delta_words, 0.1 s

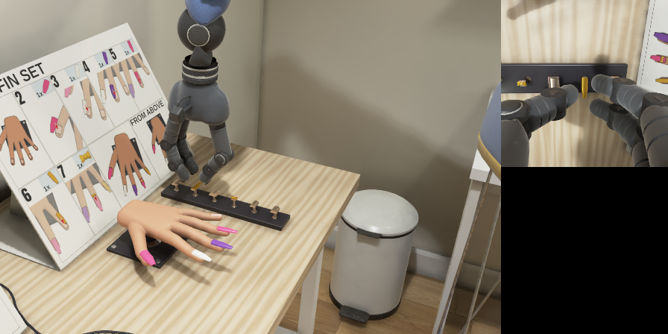R -77 538 934, -3 100 2, -89 -4 46, 13, tips 0 -18 177, 15 17 179, -15 17 178. Base. Camera 599, 2 49 87, 100 -4 0

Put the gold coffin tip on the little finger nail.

R down 5 away 1 tipaway 0 open 1t500500500i500499500m500500500 B500500500
